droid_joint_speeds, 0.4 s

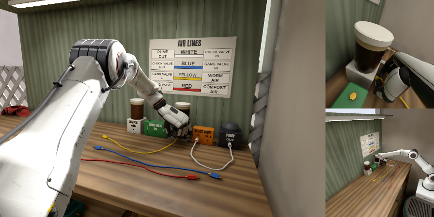R joints -10 41 66 -66 85 92, 800 -19 19, 24 1 -97, 2 -100 0, 0, tips 26 51 155, 26 79 157, 9 65 89, -15 61 79, -32 59 72. Torso joints 376. Base. Camera 1 -210 329, 93 32 -19, 34 -94 4

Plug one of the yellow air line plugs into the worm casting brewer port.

[0.00, 0.07, -0.11, -0.02, 0.06, -0.01, 1.00, 0.000, 0.000, 0.000, 0.000, 0.000, 0.000, 0.000, 0.000, 0.000, 0.000, 0.000, 0.000, 0.000, 0.000, 0.000, 0.000, 0.000, 0.000, 0.000]
